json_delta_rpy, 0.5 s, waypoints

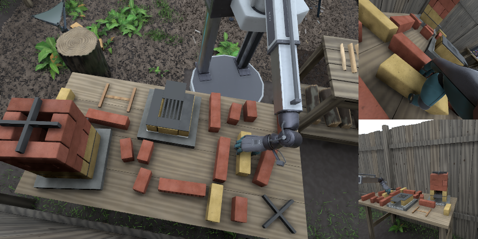R 723 -262 47, 0 0 -100, -35 -94 0, 44, tips 15 17 122, 21 75 123, 4 76 123, -13 76 119, -28 77 107. Base. Camera 948 -651 990, -42 12 -90, 19 98 4

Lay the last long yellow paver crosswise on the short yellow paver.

{"arm": {"position": {"x": 0.0, "y": -1.8, "z": 34.7}, "rotation": {"roll": 0.0, "pitch": 0.1, "yaw": 0.0}, "grip": 0.31, "thumb": {"thumb_x": 2.8, "thumb_y": 33.9, "thumb_z": -11.2}, "index": {"index_x": -0.8, "index_y": -18.7, "index_z": -3.7}, "middle": {"middle_x": 0.3, "middle_y": -12.2, "middle_z": -3.1}, "ring": {"ring_x": 0.6, "ring_y": -5.4, "ring_z": -0.9}, "little": {"little_x": 0.7, "little_y": -1.6, "little_z": 0.4}}}
